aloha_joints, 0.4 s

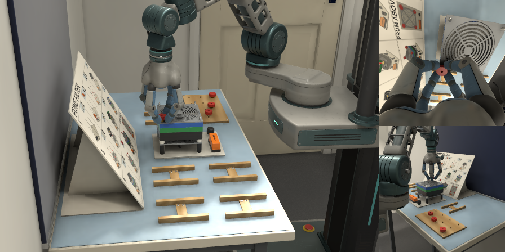R joints 42 -82 31 81 0 68 -104, 523 179 128, 0 0 -100, -82 58 0, 20, tips 0 -19 157, 19 0 157, 0 19 157, -19 0 157. Torso joints 548. Base. Camera 564 1417 696, -8 -90 -44, -100 9 1
[0.728, -1.434, 0.547, 1.406, -0.002, 1.191, -1.817, 0.12, 0.000, -0.019, 0.157, 0.019, 0.000, 0.157, 0.000, 0.019, 0.157, -0.019, 0.000, 0.157, 0.548, 0.000, 0.000, 0.000]

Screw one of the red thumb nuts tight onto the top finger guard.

[0.722, -1.433, 0.542, 1.413, 0.012, 1.186, -0.841, 0.03, 0.000, -0.012, 0.153, 0.004, 0.000, 0.150, 0.000, 0.004, 0.150, -0.005, 0.000, 0.150, 0.548, 0.000, 0.000, 0.000]
